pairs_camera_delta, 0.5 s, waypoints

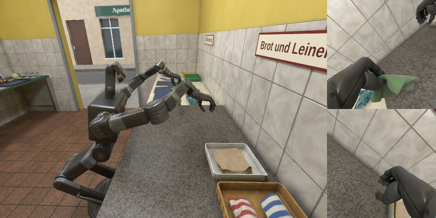R 279 3 1029, 27 88 40, 96 -26 -8, 26, tips 15 26 124, 21 67 125, 4 67 125, -13 68 122, -28 70 109. L 118 -181 1327, 27 89 37, -95 19 23, 0, tips 15 -38 125, 22 -52 126, 4 -52 126, -13 -47 122, -27 -49 109. Base. Camera 604, -3 -91 -41

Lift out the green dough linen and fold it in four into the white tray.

R: position x=+0 y=-1 z=+1 rotation rx=-0.1 ry=+0.0 rz=+0.0 thumb thumb_x=+0 thumb_y=-1 thumb_z=+0 index index_x=+0 index_y=+0 index_z=+0 middle middle_x=+0 middle_y=+1 middle_z=+0 ring ring_x=+0 ring_y=-1 ring_z=+0 | L: position x=+0 y=+0 z=+2 rotation rx=-0.1 ry=+0.0 rz=+0.0 grip=+1 thumb thumb_x=+5 thumb_y=-36 thumb_z=-19 index index_x=-2 index_y=+21 index_z=-10 middle middle_x=+1 middle_y=+10 middle_z=-6 ring ring_x=+0 ring_y=+1 ring_z=+0 little little_x=+0 little_y=+0 little_z=+0 | base forward=+0 left=+0 turn_left=+0.0
